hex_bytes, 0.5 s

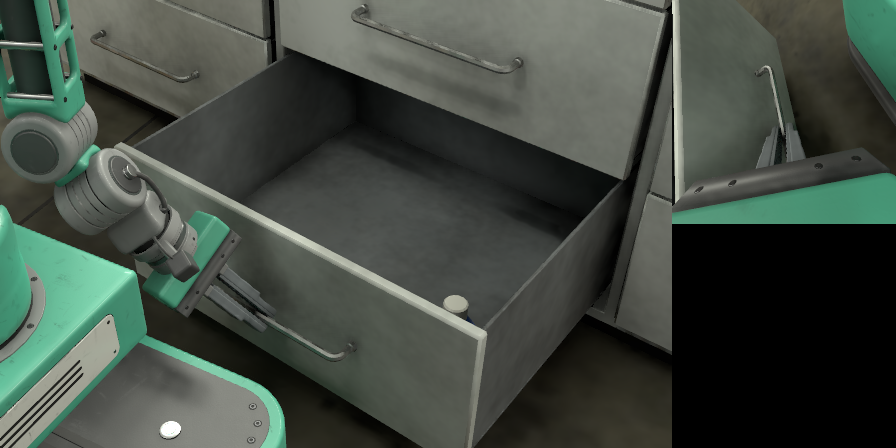R -97 808 815, 59 80 9, -54 48 -69, 10. Camera 994, 0 63 78, 100 0 0

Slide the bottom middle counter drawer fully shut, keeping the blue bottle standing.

74D4FF98C868802829FFE
